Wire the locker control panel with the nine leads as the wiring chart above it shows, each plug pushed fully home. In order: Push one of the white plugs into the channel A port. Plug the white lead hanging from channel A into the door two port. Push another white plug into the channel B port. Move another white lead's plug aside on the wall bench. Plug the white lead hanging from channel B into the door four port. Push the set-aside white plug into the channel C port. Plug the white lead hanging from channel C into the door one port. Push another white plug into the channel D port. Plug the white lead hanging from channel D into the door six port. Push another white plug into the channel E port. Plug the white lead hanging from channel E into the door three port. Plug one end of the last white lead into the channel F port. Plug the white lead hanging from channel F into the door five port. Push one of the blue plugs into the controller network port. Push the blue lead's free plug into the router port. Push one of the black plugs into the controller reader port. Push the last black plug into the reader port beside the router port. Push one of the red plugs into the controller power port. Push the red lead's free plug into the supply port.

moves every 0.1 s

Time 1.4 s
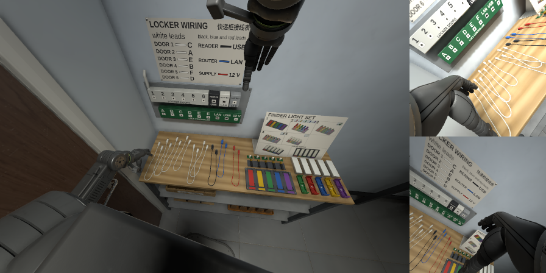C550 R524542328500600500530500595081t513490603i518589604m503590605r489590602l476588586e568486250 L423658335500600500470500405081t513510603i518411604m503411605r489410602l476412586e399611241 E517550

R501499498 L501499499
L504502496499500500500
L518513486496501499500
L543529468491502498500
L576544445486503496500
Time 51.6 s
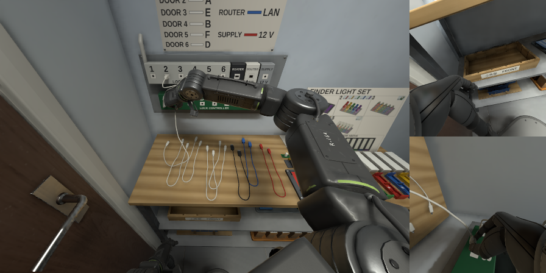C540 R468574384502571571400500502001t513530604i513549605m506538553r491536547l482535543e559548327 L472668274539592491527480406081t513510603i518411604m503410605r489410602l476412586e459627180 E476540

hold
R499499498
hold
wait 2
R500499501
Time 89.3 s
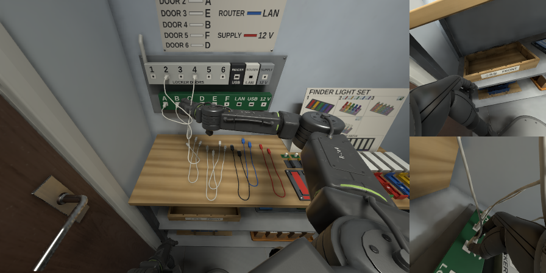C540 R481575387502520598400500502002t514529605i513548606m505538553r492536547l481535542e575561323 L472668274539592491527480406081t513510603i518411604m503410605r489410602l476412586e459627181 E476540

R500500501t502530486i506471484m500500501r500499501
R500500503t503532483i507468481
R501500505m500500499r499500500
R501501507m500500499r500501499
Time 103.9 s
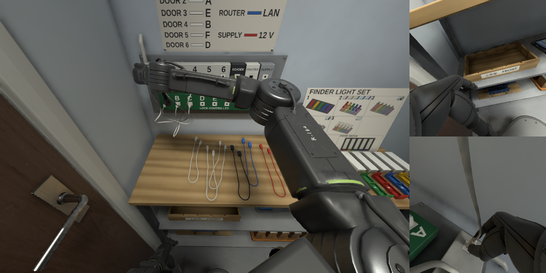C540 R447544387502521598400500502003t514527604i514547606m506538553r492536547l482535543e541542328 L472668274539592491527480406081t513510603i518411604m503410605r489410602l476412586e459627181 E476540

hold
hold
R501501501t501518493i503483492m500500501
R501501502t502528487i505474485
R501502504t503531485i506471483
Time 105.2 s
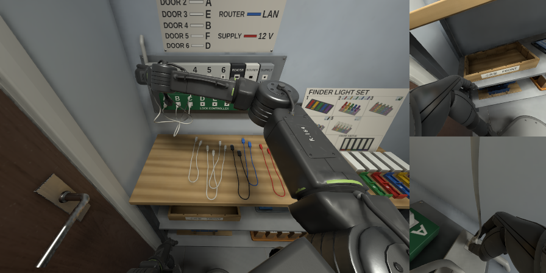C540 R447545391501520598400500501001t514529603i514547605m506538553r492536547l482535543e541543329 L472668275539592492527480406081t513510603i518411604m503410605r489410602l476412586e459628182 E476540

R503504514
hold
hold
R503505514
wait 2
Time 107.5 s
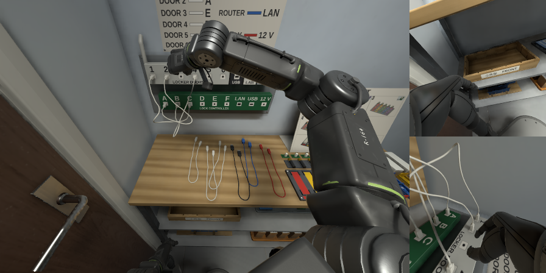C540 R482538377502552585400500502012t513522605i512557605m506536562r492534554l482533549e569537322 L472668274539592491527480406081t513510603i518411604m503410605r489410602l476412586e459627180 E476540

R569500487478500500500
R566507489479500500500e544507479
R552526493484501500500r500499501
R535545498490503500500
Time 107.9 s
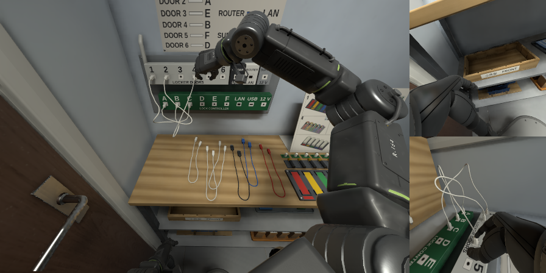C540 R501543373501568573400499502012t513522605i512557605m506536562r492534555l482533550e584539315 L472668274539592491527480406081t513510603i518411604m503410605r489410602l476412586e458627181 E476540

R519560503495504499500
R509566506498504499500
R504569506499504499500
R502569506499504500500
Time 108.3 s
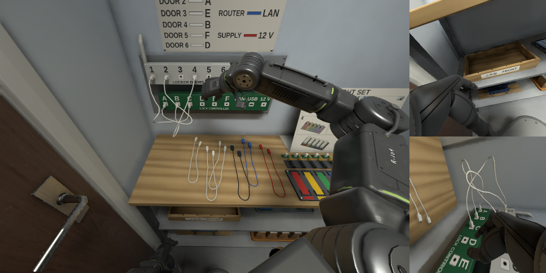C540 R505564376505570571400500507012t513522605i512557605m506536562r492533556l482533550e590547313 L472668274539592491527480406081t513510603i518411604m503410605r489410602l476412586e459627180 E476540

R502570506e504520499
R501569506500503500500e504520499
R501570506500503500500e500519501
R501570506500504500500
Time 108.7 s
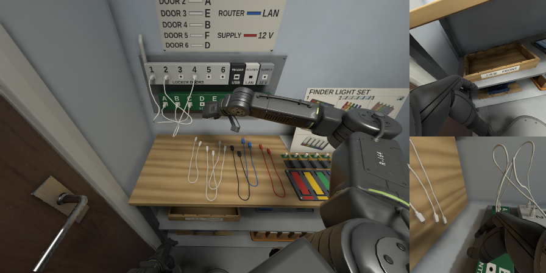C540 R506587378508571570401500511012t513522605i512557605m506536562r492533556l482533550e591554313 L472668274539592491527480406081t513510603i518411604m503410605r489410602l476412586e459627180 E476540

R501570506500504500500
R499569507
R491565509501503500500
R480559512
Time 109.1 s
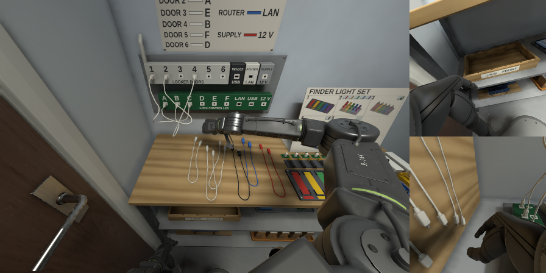C540 R505609381511571570401500515012t513522605i512557605m506536562r492533556l482533550e589562315 L472668274539592491527480406081t513510603i518411604m503410605r489410602l476412586e459627180 E476540

R464544515500502500500
R452528516
R452514514
R460505511
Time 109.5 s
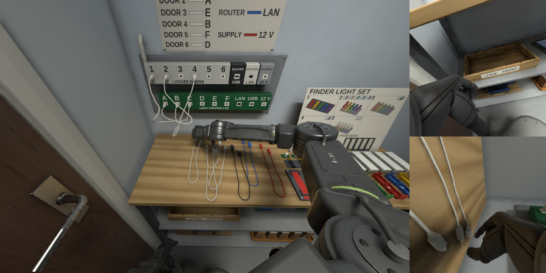C540 R491619387512571569401500516012t513522605i512557605m506536562r492533556l482533550e576569321 L472668274539592491527480406081t513510603i518411604m503410605r489410602l476412586e459627180 E476540

R474500506e474503510
R485498503e484500506
R493498501501500500500e492498503
hold
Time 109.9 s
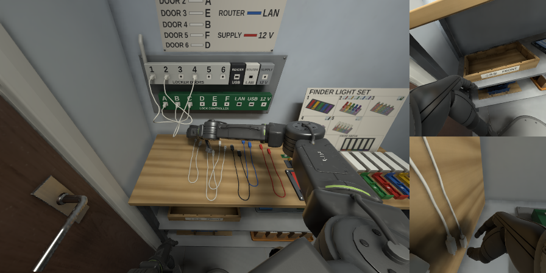C540 R486619388512571570401500516012t513522605i512557605m506536562r492533556l482533550e569569324 L472668274539592491527480406081t513510603i518411604m503410605r489410602l476412586e459627180 E476540

hold
R499499499
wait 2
R500506500500501500500
R500513501
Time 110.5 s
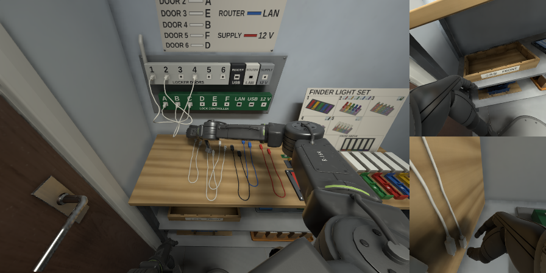C540 R486620388512571570401500517012t513522605i512557605m506536562r492533556l482533550e569570324 L472668274539592491527480406081t513510603i518411604m503410605r489410602l476412586e459627180 E476540

R500517501
R500515501
R500510500
hold
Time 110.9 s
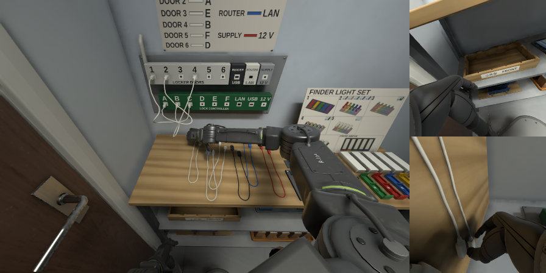C540 R486625389512571569401500517012t513522605i512557605m506536562r492533556l482533550e568572324 L472668274539592491527480406081t513510603i518411604m503410605r489410602l476412586e459627180 E476540

hold
hold
Rt500503500i500496500
Rt500505500i501494500
Rt500505500i501494500
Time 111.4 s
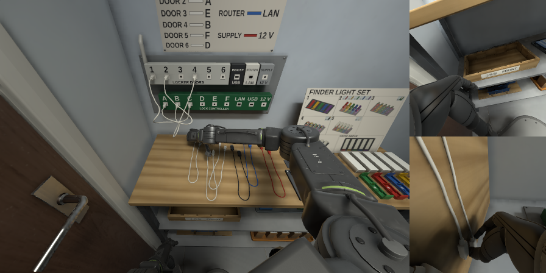C540 R486626389512571570401500517009t513524605i513554606m506536562r492533556l482533550e568573324 L472668274539592491527480406081t513510603i518411604m503410605r489410602l476412586e459627180 E476540

Rt500505500i501494500
Rt500505500i500494500
Rt500505500i500494500
Rt500503499i500496499
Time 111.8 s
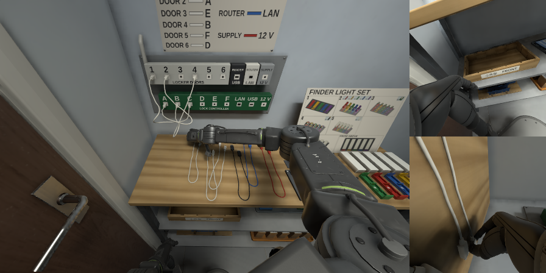C540 R486626389512571570401500517003t512528605i513549606m506536562r492533556l482533550e568573324 L472668274539592491527480406081t513510603i518411604m503410605r489410602l476412586e459627180 E476540

Rt501508497i502492496m500500499r500500498l500500499
Rt501511496i502489495m500500497l501500498
Rr500500497
Rt501512496i501489496m500500497l501500498
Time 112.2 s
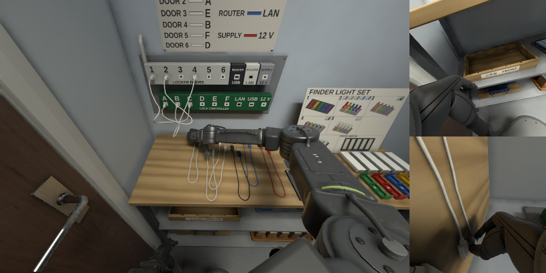C540 R486626389512571570401500517001t512528604i513548605m506536560r492533554l483533549e568573324 L472668274539592491527480406081t513510603i518411604m503410605r489410602l476412586e459627180 E476540

Rm500500497r500500498l500500498
Rr500500498l500500498
hold
Ri502488496m500500497r500500498l500500498
R500492496
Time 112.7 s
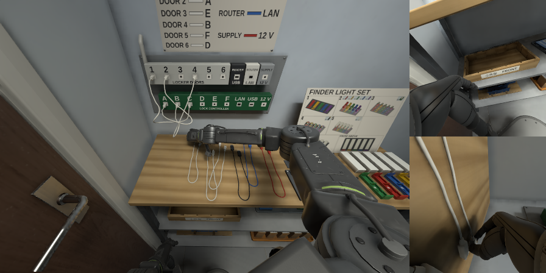C540 R486626389512571570401500517001t512529604i513548605m506536556r492533551l482533546e568573324 L472668274539592491527480406081t513510603i518411604m503410605r489410602l476412586e459627180 E476540

R500480492r500500498l500501498
R507472484500497500500m500501498r500501498
R519471474500491500500
R527469470500488500500
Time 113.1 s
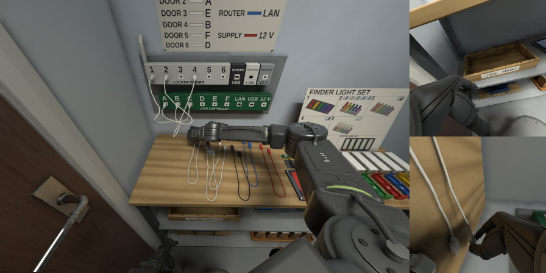C540 R488619385510571570401500514002t512529604i513548606m506537554r492534549l482534544e573569322 L472668274539592491527480406081t513510603i518411604m503410605r489410602l476412586e459627180 E476540

R527461472500487500500
R520451480500490500500t502511497r499501499l500501499
R511443488e519469492
R504438494e509470495
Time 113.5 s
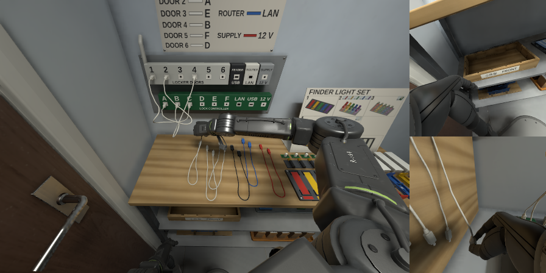C540 R495605378502570571400500502002t513528604i513548606m506537553r491535548l482535543e584561318 L472668274539592491527480406081t513510603i518411604m503410605r489410602l476412586e458627180 E476540

R501435497e503472498
R499436500i502489496r500501499e500474499
R500438504
R500448509
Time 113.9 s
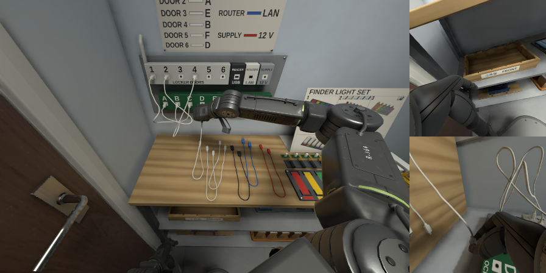C540 R495584378501571571400500502002t513528605i513548606m506537553r491535547l482535543e585552317 L472668274539592491527480406081t513510603i518411604m503410605r489410602l476412586e459627180 E476540

R499463513
R499478514
R500489511
R500494506
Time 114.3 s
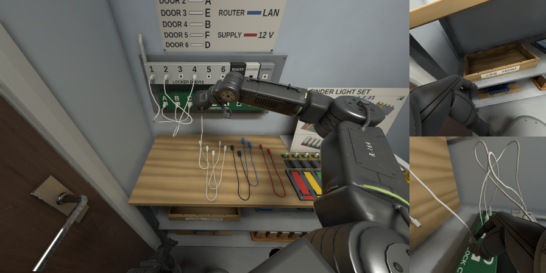C540 R495575383501571570400500502002t513528605i514548606m506537553r491536547l482535543e583549318 L472668274539592491527480406081t513510603i518411604m503410605r489410602l476412586e459627180 E476540

hold
hold
hold
hold
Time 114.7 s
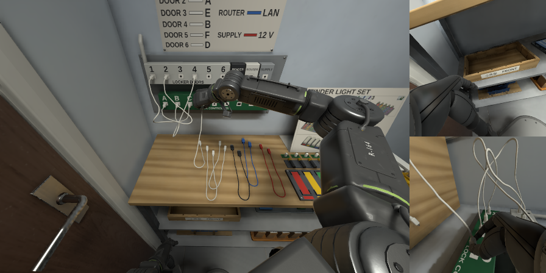C540 R495574383501571571400500502002t513528605i514548606m506537553r491536547l482535543e583548318 L472668274539592491527480406081t513510603i518411604m503410605r489410602l476412586e459627180 E476540

hold
hold
hold
hold
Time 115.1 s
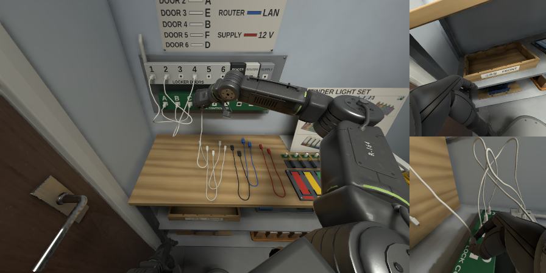C540 R495574383501571571400500502002t513528605i514548606m506537553r491536547l482535543e583548318 L472668274539592491527480406081t513510603i518411604m503410605r489410602l476412586e459627180 E476540

hold
hold
hold
hold
R499499502
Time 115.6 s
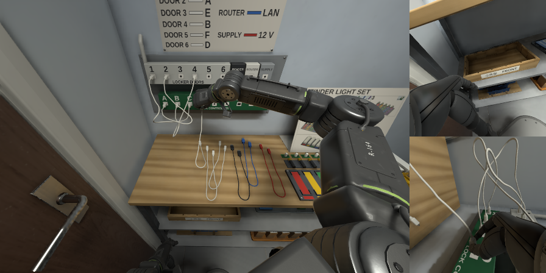C540 R495574383501571571400500502002t513528605i514548606m506537553r491536547l482535543e583548318 L472668274539592491527480406081t513510603i518411604m503410605r489410602l476412586e459627180 E476540

R499498505
R499498507
R500499507502500500500
R500500505508500500500
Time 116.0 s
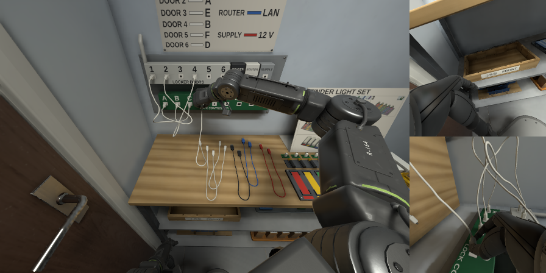C540 R495574386501571571400500502002t513528605i514548606m506537553r491536547l482535543e582548319 L472668274539592491527480406081t513510603i518411604m503410605r489410602l476412586e459627180 E476540

R500501503516500500500
R500501501522500500500
R500502500525500500500
R500502499526500500500
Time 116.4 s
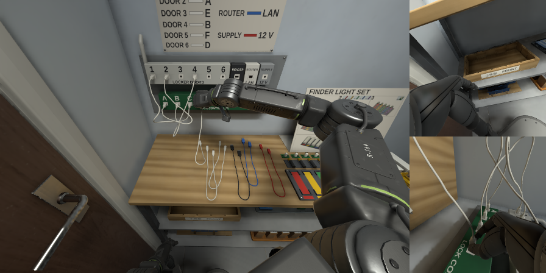C540 R495574387502555583400500502002t514528605i514548606m506537553r491536547l482535543e584551318 L472668274539592491527480406081t513510603i518411604m503410605r489410602l476412586e459627181 E476540

R500502499526500500500
R499502498526500500500
R499502499525500500500t499511496
R499502499519500500500
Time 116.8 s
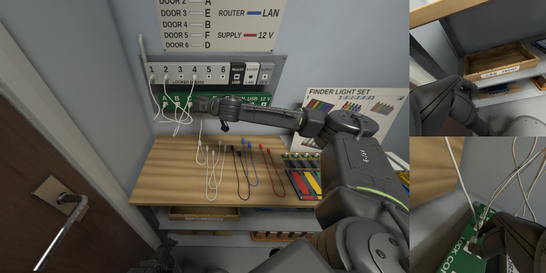C540 R495574387502530595400500502002t514528605i514548606m506537553r491536547l482535543e586558317 L472668274539592491527480406081t513510603i518411604m503410605r489410602l476412586e459627181 E476540

R500500499
hold
hold
hold
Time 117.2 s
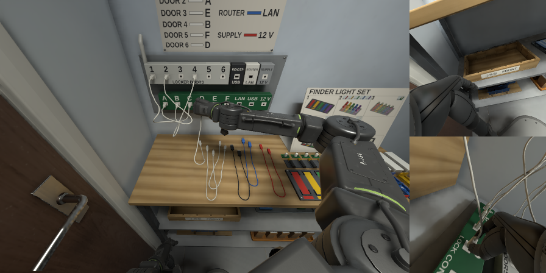C540 R495574387502521598400500502002t514528604i514548606m506537553r491536547l482535543e587561316 L472668274539592491527480406081t513510603i518411604m503410605r489410602l476412586e459627181 E476540

hold
R500499501t500519493i503481492r500500501
R501499501t501529487i505472485m500500501
R501500503t502531484i506470482m499500500
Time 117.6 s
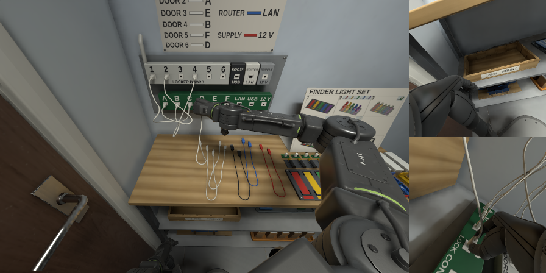C540 R495574387502521598400500502001t513529604i514547606m506537553r491536548l482535543e587561316 L472668274539592491527480406081t513510603i518411604m503410605r489410602l476412586e459627181 E476540

R502500505r500501499
R502501507i506470482m500500499
R502502510
R503503512
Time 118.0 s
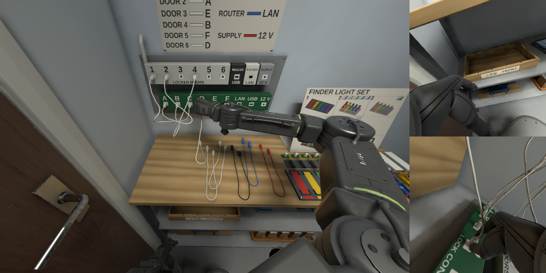C540 R496575388501521598400500502000t513530604i514548605m505537553r492536547l482535543e587561317 L472668274539592492527480406081t513510603i518411604m503410605r489410602l476412586e459627181 E476540

R503503513
R503503514
R503503513
R503502512
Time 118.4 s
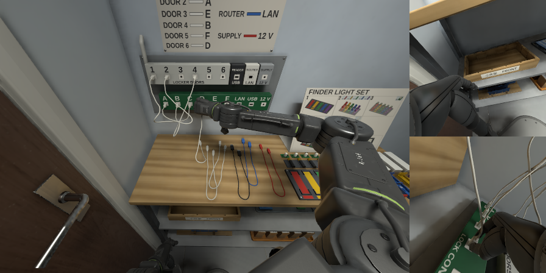C540 R496575390501520598400500501000t513530604i513548605m506537553r492536547l482535543e586561318 L472668275539592492527480406081t513510603i518411604m503410605r489410602l476412586e459627182 E476540

R502502512
hold
R502502512
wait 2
R502501509t502516494i503483493
R501501506t500501500i500499500
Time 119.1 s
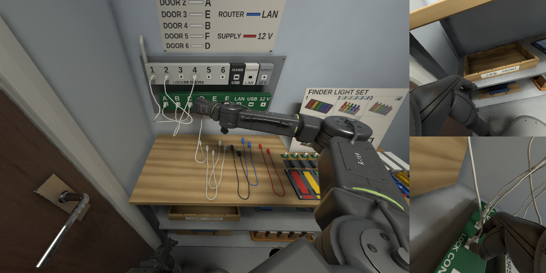C540 R496575391501520598400500501001t513530604i514548606m506537553r492536547l482535543e586561318 L472668275539592492527480406081t513510603i518411604m503410605r489410602l476412586e459628182 E476540

R501500503t500499500i500501500e501494500
R500500500t499499500i499501500e500496500
R499499495t500498499i500501499
R499497491t500497500i500502500
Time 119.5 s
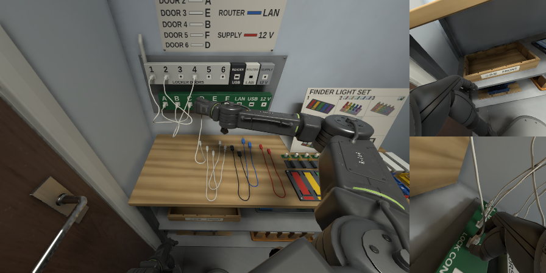C540 R496575389502521598400500502004t513527604i513551606m506537553r492536547l482535543e586560316 L472668274539592491527480406081t513510603i518411604m503410605r489410602l476412586e459627180 E476540

R501488483t500493500i499507499m500500503r500498502l500500501
R505480476t500495501m500499504r500499503l500498505
R521480469i499504500m500499507r500498506l500499504
R538486466l500499502
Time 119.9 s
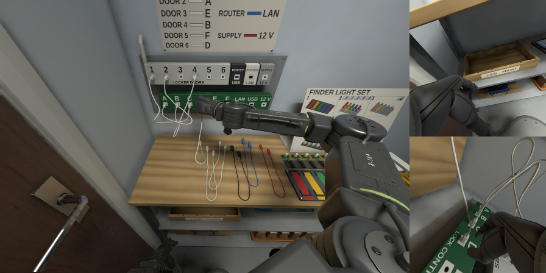C540 R499571382502521598400500502012t513522604i512557605m506536558r492534551l482533547e590559314 L472668274539592491527480406081t513510603i518411604m503410605r489410602l476412586e459627180 E476540

R551498466m500501503r500500503l501499502
R554509469499500500500m500500502r500500502l501499502
R544523478492498499500r500500502
R529535488485496498500m499500502
